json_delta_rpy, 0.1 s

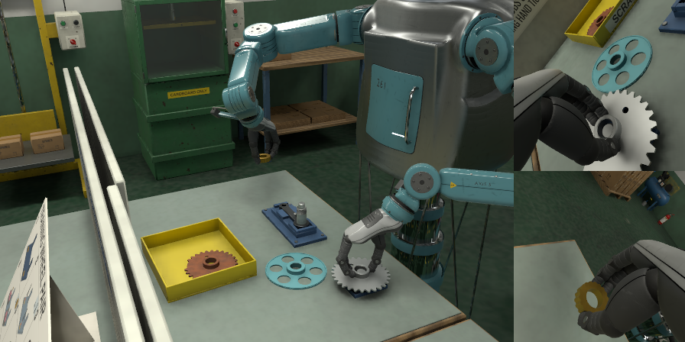R 393 -209 129, -1 0 -100, -88 -48 1, 35, tips 14 22 124, 21 73 125, 4 71 124. L 374 254 39, 0 0 -100, -97 25 0, 30, tips 15 -24 124, 21 -70 125, 4 -69 125. Base. Camera 880 951 624, -34 -85 -39, -92 39 -3

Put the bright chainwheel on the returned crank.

{"right": {"grip": 0.21}, "left": {"position": {"x": -0.1, "y": -0.7, "z": 13.1}, "grip": 0.16, "index": {"index_x": 0.6, "index_y": 0.5, "index_z": -1.0}}}
